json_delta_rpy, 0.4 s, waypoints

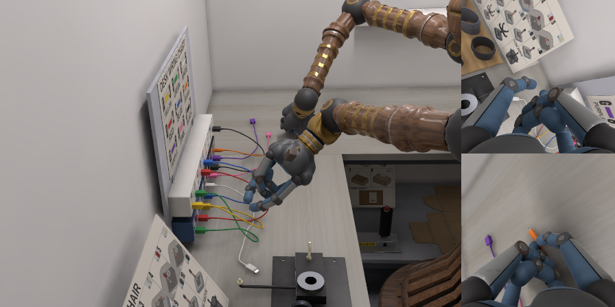R 626 -426 13, 18 -65 -74, -20 71 -68, 0, tips 0 27 137, 10 -2 175, 0 -26 93, -9 -2 175. L 672 412 244, 68 38 -63, 55 31 77, 0, tips 0 -27 136, 17 0 179, 0 26 93, -17 0 179. Base. Camera 508 1443 962, 17 -85 -49, -98 -17 -6

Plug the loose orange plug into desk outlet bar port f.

{"right": {"position": {"x": 1.3, "y": -7.9, "z": 6.0}, "rotation": {"roll": 0.2, "pitch": 0.0, "yaw": 0.0}, "thumb": {"thumb_x": 0.0, "thumb_y": 7.6, "thumb_z": -15.9}, "index": {"index_x": -16.6, "index_y": 8.0, "index_z": -11.6}, "middle": {"middle_x": 0.0, "middle_y": 1.0, "middle_z": 16.9}, "ring": {"ring_x": 16.6, "ring_y": 8.0, "ring_z": -11.6}}, "left": {"position": {"x": 0.4, "y": -0.1, "z": -0.1}, "rotation": {"roll": 0.1, "pitch": 0.0, "yaw": 0.0}, "thumb": {"thumb_x": 0.0, "thumb_y": -7.2, "thumb_z": -14.8}, "index": {"index_x": 0.6, "index_y": -0.3, "index_z": -0.5}, "middle": {"middle_x": 0.0, "middle_y": -1.4, "middle_z": 15.2}, "ring": {"ring_x": 0.1, "ring_y": 0.1, "ring_z": 0.0}}, "base": {"forward": -0.3, "left": -0.3, "turn_left": 0.0}}
